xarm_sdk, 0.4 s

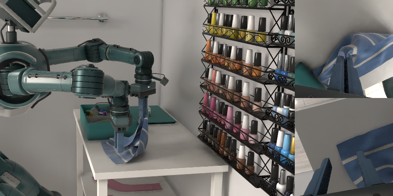R 392 -194 761, 0 1 -100, 0 100 1, 44. L 505 -64 847, 0 -1 -100, -71 -71 1, 3. Base. Camera 129 -1768 1273, 22 95 -20, 98 -22 2
right.set_servo_cartesian([392.2, -194.4, 761.4, 179.4, -0.2, -179.8])
right.set_gripper_position(341)
left.set_servo_cartesian([505.1, -63.8, 846.6, 179.7, -0.2, -44.9])
left.set_gripper_position(22)
base.move(0.0, 0.0, 0.0)

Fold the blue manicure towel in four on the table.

right.set_servo_cartesian([393.5, -195.0, 741.1, 179.4, -0.1, -179.8])
left.set_servo_cartesian([505.2, -63.7, 846.6, 179.7, -0.2, -44.9])
left.set_gripper_position(40)
base.move(0.0, 0.1, 0.0)
